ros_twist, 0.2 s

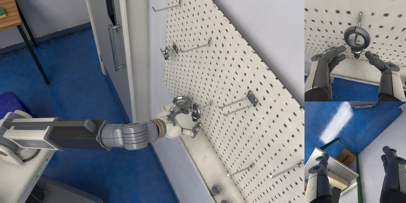R 683 -170 1219, 0 0 -100, 0 100 0, 126, tips 0 -75 146, 12 74 147, -12 74 147. L 707 374 1404, 52 73 -46, 80 -60 -4, 46, tips 0 33 145, 12 -31 147, -12 -31 147. Camera 751 -116 2254, -19 50 -85, 93 36 0

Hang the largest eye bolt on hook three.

right_twist: {linear: {x: 0.000, y: 0.000, z: 0.000}, angular: {x: 0.00, y: 0.00, z: 0.00}}
right_gripper: {position: 0.126}
right_thumb: {thumb_x: 0.000, thumb_y: 0.000, thumb_z: 0.000}
right_index: {index_x: 0.000, index_y: 0.000, index_z: 0.000}
right_middle: {middle_x: 0.000, middle_y: 0.000, middle_z: 0.000}
left_twist: {linear: {x: -0.033, y: -0.044, z: -0.006}, angular: {x: 0.00, y: 0.00, z: 0.00}}
left_gripper: {position: 0.046}
left_thumb: {thumb_x: 0.000, thumb_y: 0.000, thumb_z: 0.000}
left_index: {index_x: 0.000, index_y: 0.000, index_z: 0.000}
left_middle: {middle_x: 0.000, middle_y: 0.000, middle_z: 0.000}
